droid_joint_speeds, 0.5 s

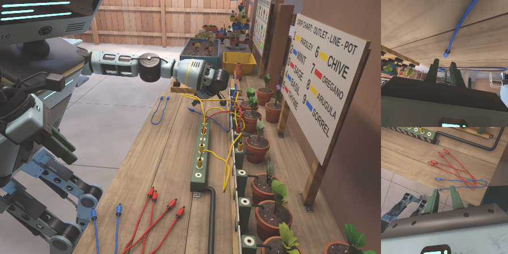R joints 126 84 -57 128 108 -92 14, 403 -344 1066, 39 25 -89, 55 -83 1, 27. L joints 120 13 -115 19 87 -115 -37, 605 394 858, -51 44 -74, -63 -78 -3, 27. Torso joints 340. Base. Camera 691 -724 1370, -9 86 -50, 99 11 2

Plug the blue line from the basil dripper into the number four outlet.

[0.01, 0.00, 0.00, 0.00, 0.00, -0.01, 0.00, 0.75, -0.06, -0.16, -0.26, -0.33, 0.18, 0.00, -0.22, 0.75, -0.002, 0.000, 0.000, 0.000]
